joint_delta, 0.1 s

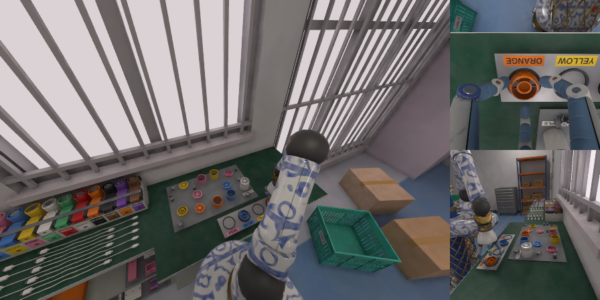R joints 55 39 7 112 -9 29 -101, 338 -322 793, 0 0 -100, 50 87 0, 56, tips 0 -36 147, 31 17 147, -31 19 147. Torso joints 514. Base. Camera 18 115 1549, 70 -32 -63, -42 -91 0

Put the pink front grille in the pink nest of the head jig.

R484466509486509549515509t500496500i504503500m496502500 B500500500
